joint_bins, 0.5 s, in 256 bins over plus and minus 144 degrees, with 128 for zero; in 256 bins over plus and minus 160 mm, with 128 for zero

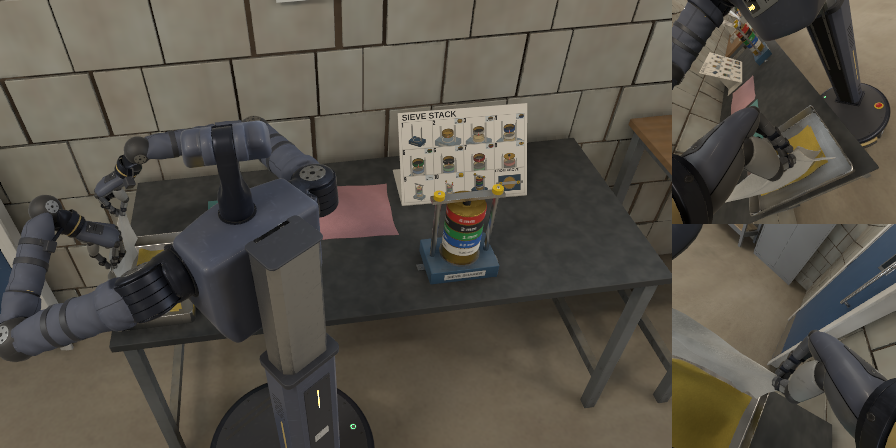R joints 85 14 -85 82 76 -56 15, 578 95 202, 1 2 -100, 56 83 3, 0, tips 16 31 123, 18 45 124, 6 43 124, -10 43 56, -22 42 51. L joints 53 50 -43 109 111 -101 -67, 398 191 202, -1 -2 -100, 56 83 -2, 0, tips 16 -29 123, 19 -45 124, 6 -41 122, -10 -43 56, -22 -42 51. Torso joints 662. Base. Camera -784 448 1324, 55 -47 -69, -67 -74 -3

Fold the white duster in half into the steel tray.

125 130 127 130 124 131 129 0 128 128 128 128 128 128 128 128 128 128 128 128 128 128 128 124 128 127 129 124 131 126 0 128 128 128 128 128 128 128 128 128 128 128 128 128 128 128 128 128 128 128
